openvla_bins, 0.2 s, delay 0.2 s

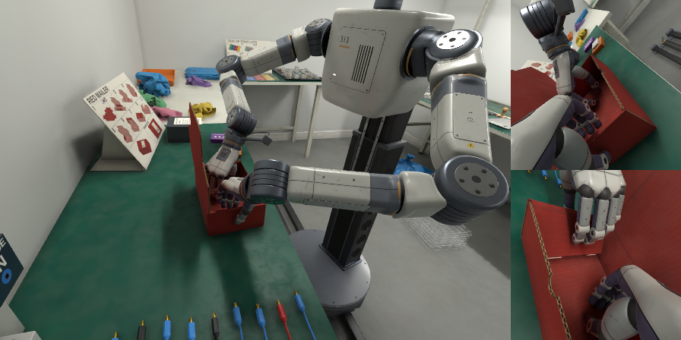R -95 68 799, -6 85 52, -52 42 -75, 16, tips 13 31 124, 21 61 125, 4 63 125, -13 65 122, -28 67 109. L -50 109 671, -32 77 55, 27 63 -73, 34, tips 15 -22 124, 21 -72 126, 4 -70 125, -13 -71 121, -28 -72 109. Base. Camera 496, 6 -85 -52

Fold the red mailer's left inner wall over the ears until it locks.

128 128 128 128 128 128 47 128 128 128 128 128 128 128 128 128 128 128 128 128 128 128 128 133 132 123 129 124 37 128 126 127 128 129 128 128 129 128 128 128 128 128 128 128 128 128 128
